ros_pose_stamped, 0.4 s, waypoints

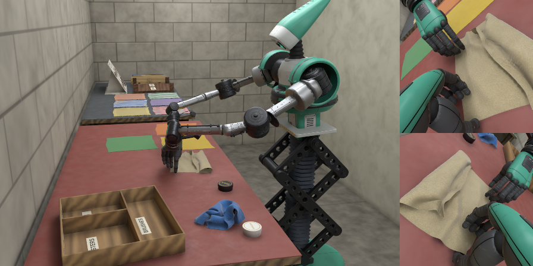R 552 -130 15, 1 0 -100, 0 100 0, 46, tips 15 17 124, 21 77 125, 4 78 125, -12 76 121, -28 78 109. L 586 67 15, 1 -1 -100, -1 100 -1, 44, tips 15 -19 124, 21 -77 125, 4 -78 125, -13 -76 122, -28 -77 109. Base. Camera 741 1686 641, -16 -95 -28, -99 16 0
right_pose: {position: {x: 0.5520, y: -0.1299, z: 0.0146}, orientation: {x: 0.000, y: 1.000, z: 0.002, w: 0.005}}
right_gripper: {position: 0.0461}
right_thumb: {thumb_x: 0.0152, thumb_y: 0.0166, thumb_z: 0.1243}
right_index: {index_x: 0.0208, index_y: 0.0773, index_z: 0.1254}
right_middle: {middle_x: 0.0040, middle_y: 0.0783, middle_z: 0.1248}
right_ring: {ring_x: -0.0124, ring_y: 0.0760, ring_z: 0.1214}
right_little: {little_x: -0.0277, little_y: 0.0778, little_z: 0.1090}
left_pose: {position: {x: 0.5859, y: 0.0672, z: 0.0146}, orientation: {x: -0.005, y: 1.000, z: -0.003, w: 0.004}}
left_gripper: {position: 0.0443}
left_thumb: {thumb_x: 0.0150, thumb_y: -0.0186, thumb_z: 0.1242}
left_index: {index_x: 0.0210, index_y: -0.0774, index_z: 0.1252}
left_middle: {middle_x: 0.0037, middle_y: -0.0782, middle_z: 0.1250}
left_ring: {ring_x: -0.0127, ring_y: -0.0758, ring_z: 0.1217}
left_little: {little_x: -0.0277, little_y: -0.0772, little_z: 0.1089}
base: {forward: 0.0000, left: 0.0000, turn_left: 0.000}

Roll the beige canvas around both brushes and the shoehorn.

right_pose: {position: {x: 0.5524, y: -0.1237, z: 0.0102}, orientation: {x: -0.001, y: 1.000, z: 0.003, w: 0.004}}
right_gripper: {position: 0.0026}
right_thumb: {thumb_x: 0.0168, thumb_y: 0.0457, thumb_z: 0.1176}
right_index: {index_x: 0.0209, index_y: 0.0582, index_z: 0.1223}
right_middle: {middle_x: 0.0040, middle_y: 0.0654, middle_z: 0.1231}
right_ring: {ring_x: -0.0124, ring_y: 0.0671, ring_z: 0.1214}
right_little: {little_x: -0.0277, little_y: 0.0692, little_z: 0.1090}
left_pose: {position: {x: 0.5862, y: 0.0623, z: 0.0096}, orientation: {x: -0.005, y: 1.000, z: 0.000, w: 0.002}}
left_gripper: {position: 0.0024}
left_thumb: {thumb_x: 0.0175, thumb_y: -0.0468, thumb_z: 0.1181}
left_index: {index_x: 0.0201, index_y: -0.0600, index_z: 0.1226}
left_middle: {middle_x: 0.0037, middle_y: -0.0658, middle_z: 0.1232}
left_ring: {ring_x: -0.0127, ring_y: -0.0681, ring_z: 0.1217}
left_little: {little_x: -0.0277, little_y: -0.0700, little_z: 0.1089}
base: {forward: 0.0001, left: 0.0001, turn_left: 0.000}
